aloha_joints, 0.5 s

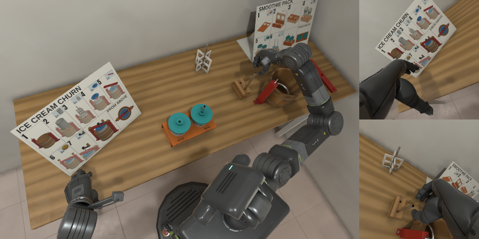R joints 141 97 -97 108 -106 94 -149, 382 -545 225, 0 0 -100, 90 -43 0, 28, tips 15 25 125, 21 68 125, 4 68 125, -13 69 121, -27 71 109. L joints 97 81 -56 136 86 -86 45, 378 282 196, 0 0 -100, -99 17 0, 96, tips 15 12 123, 21 -104 125, 4 -106 125, -13 -107 121, -28 -104 102. Torso joints 190. Base. Camera 170 149 949, 29 -32 -90, -62 -78 8
[1.691, 1.417, -0.982, 2.375, 1.508, -1.505, 0.791, 1.00, 0.015, 0.012, 0.123, 0.021, -0.104, 0.125, 0.004, -0.106, 0.125, -0.013, -0.107, 0.121, -0.028, -0.104, 0.102, 2.465, 1.701, -1.690, 1.891, -1.842, 1.649, -2.603, 0.29, 0.015, 0.025, 0.125, 0.021, 0.068, 0.125, 0.004, 0.068, 0.125, -0.013, 0.069, 0.121, -0.027, 0.071, 0.109, 0.190, 0.000, 0.000, 0.000]

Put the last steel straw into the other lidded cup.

[1.695, 1.417, -0.980, 2.374, 1.511, -1.508, 0.790, 1.00, 0.015, 0.012, 0.123, 0.021, -0.106, 0.125, 0.004, -0.106, 0.125, -0.013, -0.107, 0.121, -0.028, -0.104, 0.102, 2.471, 1.776, -1.819, 1.954, -1.897, 1.540, -2.580, 0.29, 0.015, 0.025, 0.125, 0.021, 0.068, 0.125, 0.004, 0.068, 0.125, -0.013, 0.069, 0.121, -0.028, 0.071, 0.109, 0.189, 0.000, 0.000, 0.000]
